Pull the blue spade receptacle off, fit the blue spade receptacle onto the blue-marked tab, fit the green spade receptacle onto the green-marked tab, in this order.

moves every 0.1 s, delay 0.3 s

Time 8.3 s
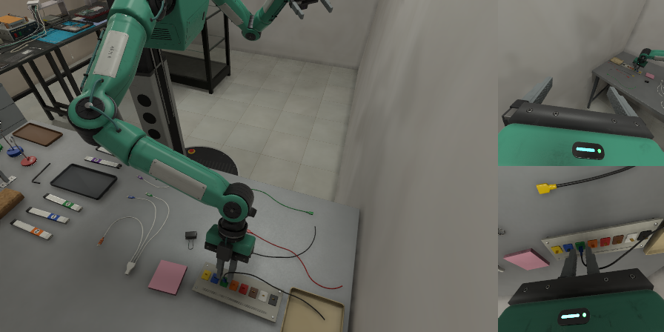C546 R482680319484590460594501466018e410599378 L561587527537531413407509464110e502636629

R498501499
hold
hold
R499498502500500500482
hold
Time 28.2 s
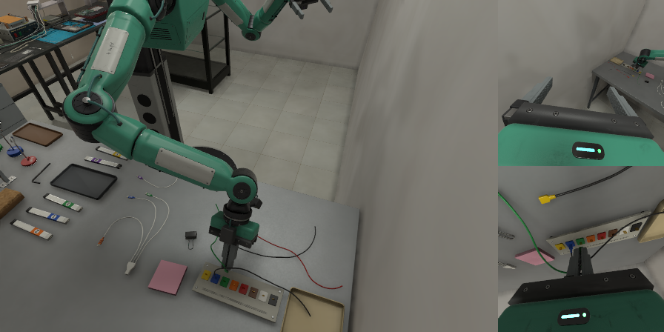C546 R482675322480582446593498462003e410597377 L561587527537532413407509464110e502636629

hold
hold
hold
hold
hold
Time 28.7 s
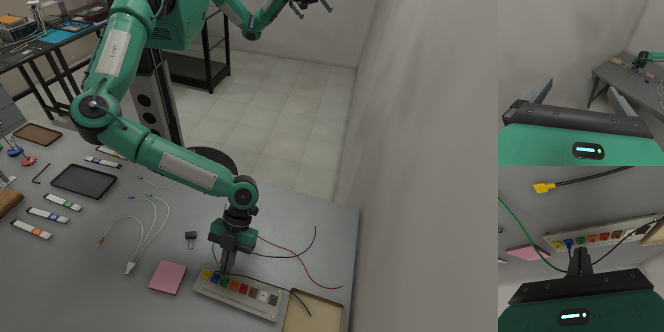C546 R482677320478580444594502466003e411598377 L561587527537531413407509464110e502636629

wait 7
R499499501
R499500501500500501500
R499501501
R500501500
R500501500501500500500
R499502501
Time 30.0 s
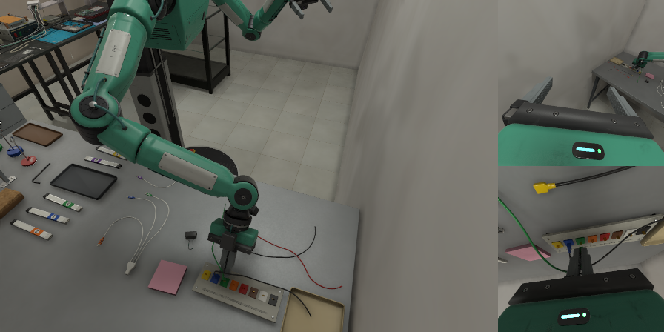C546 R482677320478580444594502466003e411598377 L561587527537531413407509464110e502636629

R499502501
R499503501
R499504501
hold
R499504501
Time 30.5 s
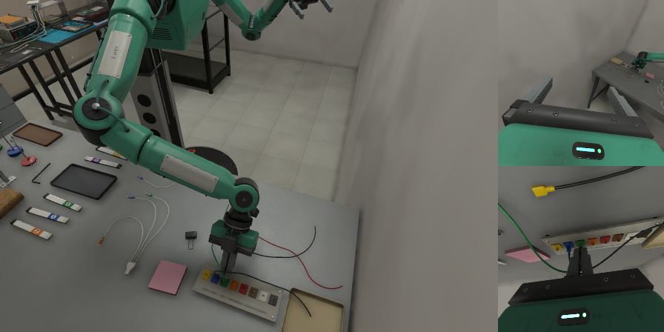C546 R482679320477580445594503466003e412600378 L561587527537531413407509464110e502636629

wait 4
R498506501
R498508500
R498510500e502510504
R498512500
R498515500
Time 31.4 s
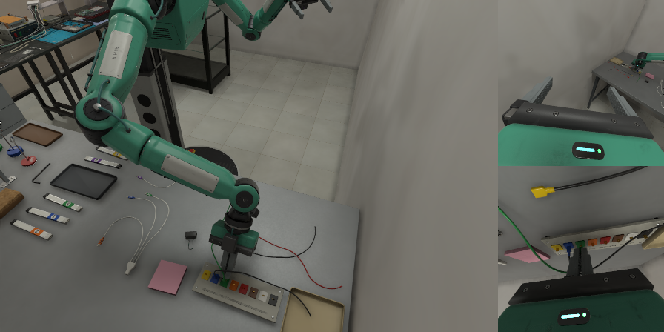C546 R482679320477580444594503466003e412600378 L561587528537531413407509464110e502636628

R498517500
R498518501
R498518501
hold
hold
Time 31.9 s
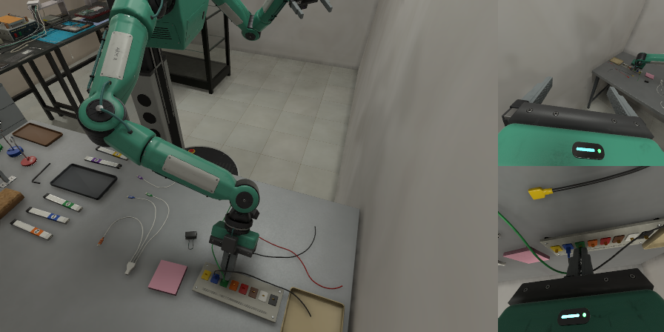C546 R482680320477578442594502465003e413603379 L561587528537531413407509464110e502636628

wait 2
R497513501
R498510501
R498506501
R498502501
R498499502
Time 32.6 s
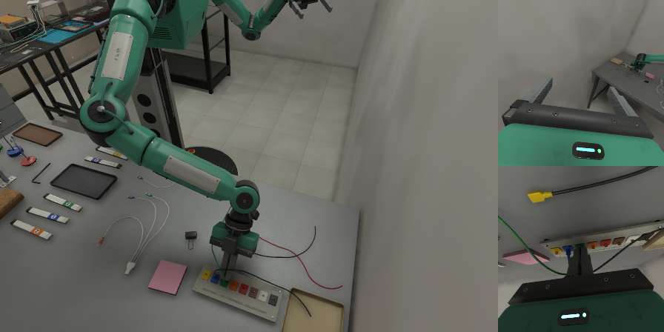C546 R482681320477578442594502465003e413603379 L561587528537531413407509464110e502636628

R498497502
R498496502
hold
hold
R498496502500500501513
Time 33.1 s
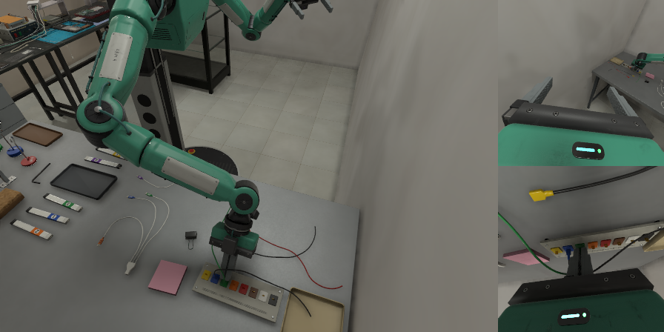C546 R482681320477580444594503466003e412601378 L561587527537532413407509464110e502636628

hold
hold
hold
hold
R501497502
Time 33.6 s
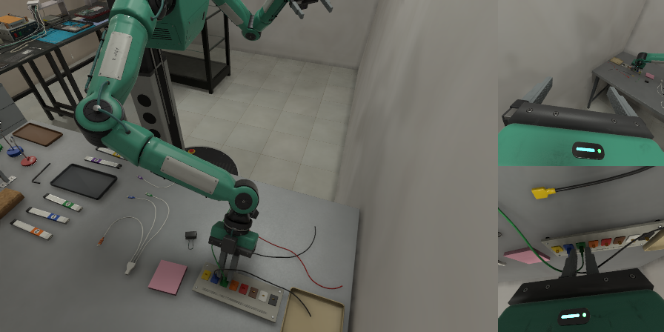C546 R481680320477580445594503466016e412601378 L561587527537531413407509464110e502636629

R502494505
R503490510
R504487514
R505483517
R507479519499500500511
